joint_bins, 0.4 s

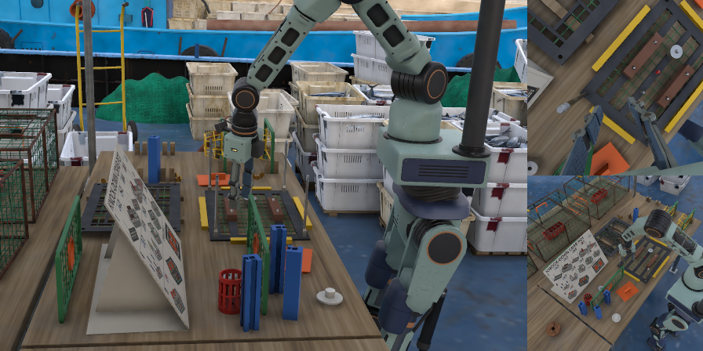R joints -39 43 -32 114 20 31 25, 467 50 111, 2 -19 -98, -46 -87 16, 52. Torso joints 442. Base. Camera 448 1651 681, -2 -95 -31, -100 1 4

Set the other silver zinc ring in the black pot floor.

129 134 160 94 118 146 96 95 128 128 128 128
